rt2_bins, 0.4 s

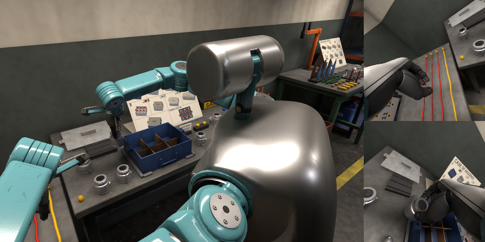R 583 -92 1011, 1 0 -100, 60 -80 1, 35, tips 15 22 124, 21 73 125, 3 71 125. L 472 300 1033, 0 0 -100, -100 0 0, 15, tips 15 -31 124, 21 -62 125, 4 -62 125. Base. Camera 15 480 1463, 39 -80 -47, -90 -44 0

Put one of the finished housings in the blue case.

0 104 76 135 128 128 124 201 128 128 128 128 128 128 128 128 128 128 128 128 128 128 128 213 128 128 128 128 128 128 128 128 128 128 128 128
